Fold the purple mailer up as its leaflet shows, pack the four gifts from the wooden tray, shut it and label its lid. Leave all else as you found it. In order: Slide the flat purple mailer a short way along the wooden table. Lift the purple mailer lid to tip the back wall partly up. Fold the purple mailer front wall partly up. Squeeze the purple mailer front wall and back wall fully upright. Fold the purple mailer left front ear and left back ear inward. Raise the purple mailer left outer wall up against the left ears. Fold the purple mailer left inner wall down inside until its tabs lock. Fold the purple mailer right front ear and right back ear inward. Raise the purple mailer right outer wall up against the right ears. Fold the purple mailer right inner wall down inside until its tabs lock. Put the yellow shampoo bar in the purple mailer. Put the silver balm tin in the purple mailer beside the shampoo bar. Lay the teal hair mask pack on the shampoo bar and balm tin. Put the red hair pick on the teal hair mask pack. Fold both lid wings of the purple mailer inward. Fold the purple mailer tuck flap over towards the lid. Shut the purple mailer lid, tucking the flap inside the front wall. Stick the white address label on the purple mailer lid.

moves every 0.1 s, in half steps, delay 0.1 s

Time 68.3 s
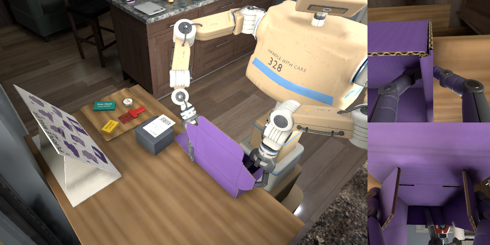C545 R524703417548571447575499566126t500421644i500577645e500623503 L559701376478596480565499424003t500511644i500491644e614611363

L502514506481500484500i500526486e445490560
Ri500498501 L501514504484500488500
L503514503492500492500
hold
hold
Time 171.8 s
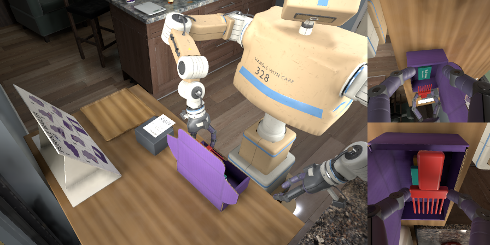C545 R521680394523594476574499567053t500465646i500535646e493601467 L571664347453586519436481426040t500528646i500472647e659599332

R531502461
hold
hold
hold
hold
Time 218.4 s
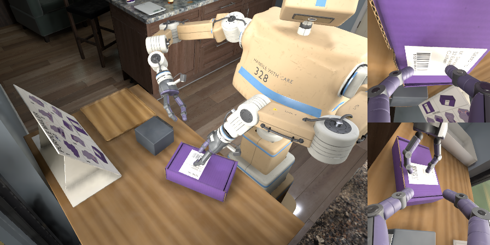C545 R496663421536550421445443439046t500468646i500531647e485634530 L514685394450586510470493405055t500536647i500465647e590615353

L556430477t500496500i500504500
L578438465503500497500i500509500
L590446456505502497500
L593452453505502497500
L597456454505502497500e592476449
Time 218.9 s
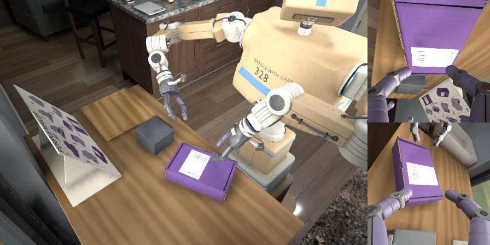C545 R496663421536550421445443439050t500466646i500533647e485634530 L531669386451586512470496405052t500534646i500466647e602605343

L593458459
L582464464503502497500
L567472470503502497500
L539484482
L515492494
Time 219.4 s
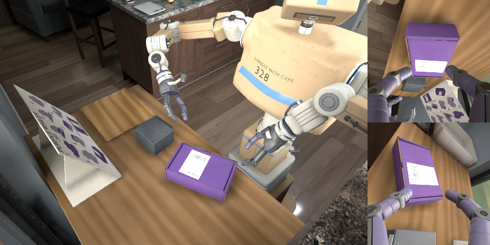C545 R496663421536550421445443439050t500466646i500533647e485633530 L551660376452586515469499405051t500534646i500466647e625601333

hold
hold
hold
hold
R504496501
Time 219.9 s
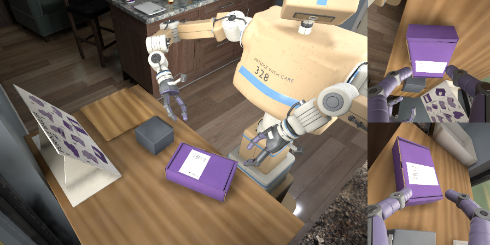C545 R496663421536550421445443439050t500466646i500533647e485633530 L552660376453587515469500405051t500534646i500466647e626601333

hold
hold
hold
hold
hold
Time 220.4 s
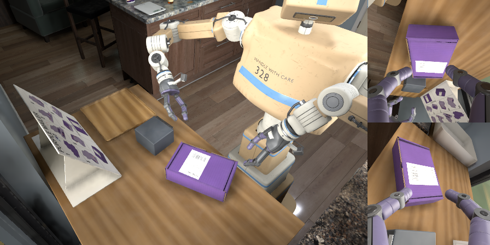C545 R496663421536550421445443439050t500466646i500533647e485633530 L552660376453587515469500405051t500534646i500466647e626601333

done
